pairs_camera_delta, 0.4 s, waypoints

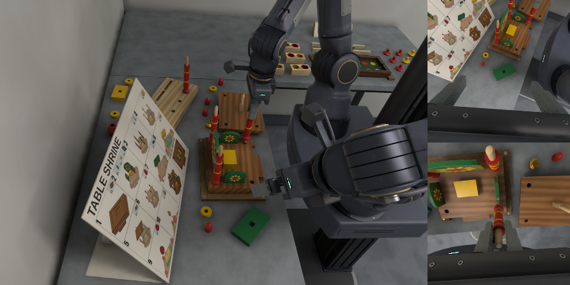R 111 -90 962, -10 69 72, -6 -73 68, 19. L 131 71 593, -28 22 93, 92 -21 32, 110. Base. Camera 1587, 10 -69 -72

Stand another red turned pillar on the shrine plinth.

R: position x=+0 y=+7 z=+7 grip=-19 | L: position x=+0 y=+0 z=+0 | base forward=+0 left=+0 turn_left=+0.0
